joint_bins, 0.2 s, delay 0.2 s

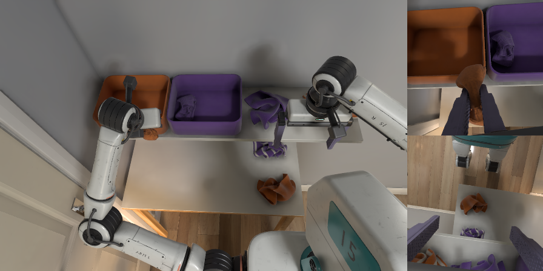R joints 155 -3 -121 61 -20 103 -128, 372 13 1255, 0 0 -100, 0 100 0, 128. L joints 135 70 -83 90 -87 113 26, 437 454 1242, 48 5 -88, 11 -99 1, 18. Torso joints 329. Base. Camera -3 202 1923, 51 11 -86, 6 -99 -8

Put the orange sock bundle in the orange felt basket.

128 128 128 128 128 128 128 255 120 113 126 100 121 118 114 34 128 128 128 128
